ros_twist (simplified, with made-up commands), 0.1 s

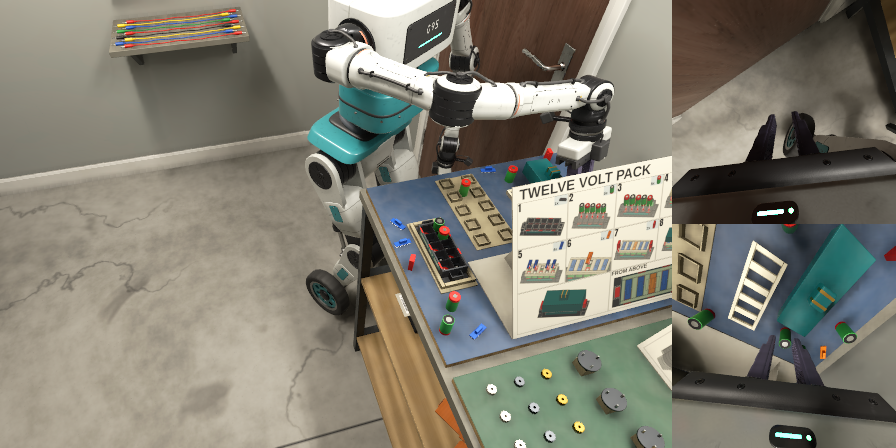R 605 -11 922, 28 -5 -96, 18 98 1, 32. L 110 331 369, 0 0 -100, 57 -82 0, 30. Base. Camera 689 -947 1672, -45 50 -74, 74 67 0

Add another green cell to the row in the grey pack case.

right_twist: {linear: {x: 0.001, y: 0.002, z: -0.005}, angular: {x: 0.00, y: 0.00, z: 0.00}}
right_gripper: {position: 0.032}
left_twist: {linear: {x: 0.000, y: 0.000, z: 0.000}, angular: {x: 0.00, y: 0.00, z: 0.00}}
left_gripper: {position: 0.030}
cmd_vel: {linear: {x: 0.000, y: 0.000}, angular: {z: 0.00}}
